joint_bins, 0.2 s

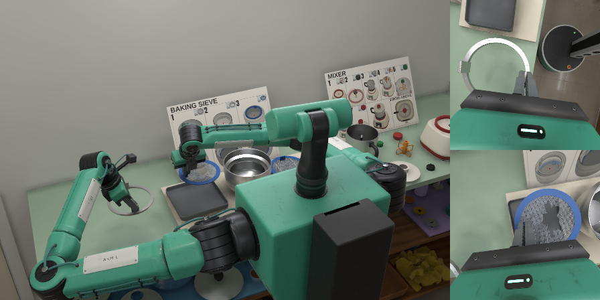R joints 82 1 -83 78 57 -89 -103, 662 115 161, 41 -1 -91, -3 -100 0, 3. L joints 52 69 -43 109 -77 90 -55, 512 345 201, -2 -44 -90, -100 3 1, 4. Torso joints 625. Base. Camera -802 593 1314, 75 -32 -57, -41 -91 -2

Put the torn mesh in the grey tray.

119 121 121 118 120 138 129 0 128 128 128 128 128 128 128 0 128 128 128 128
